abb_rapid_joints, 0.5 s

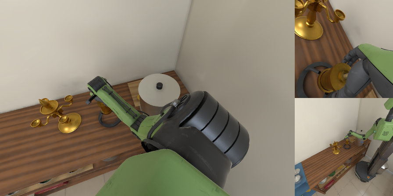R joints 22 3 88 -84 -4, 569 -193 203, -18 -9 -98, 98 2 -19, 74, tips 15 2 125, 24 91 126, 6 91 125, -10 41 60. Torso joints 863. Base. Camera 95 -55 846, 35 -44 -83, -78 -63 0
MoveAbsJ [22.4,3.4,88.2,-84.1,-4.0], vmax, fine, tool0;
g_MoveTo 73.8;
Set_thumb [14.8,1.9,124.6];
Set_index [24.1,90.7,126.0];
Set_middle [5.9,90.8,124.7];
Set_ring [-10.0,41.2,59.5];
Set_torso [862.5];
Set_base [0.0,0.0,0.0];

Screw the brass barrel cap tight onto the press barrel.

MoveAbsJ [18.1,1.1,92.8,-78.2,-41.5], vmax, fine, tool0;
g_MoveTo 61.4;
Set_thumb [15.0,8.6,124.6];
Set_index [24.1,86.8,125.9];
Set_middle [5.9,81.5,125.6];
Set_ring [-10.0,40.5,66.4];
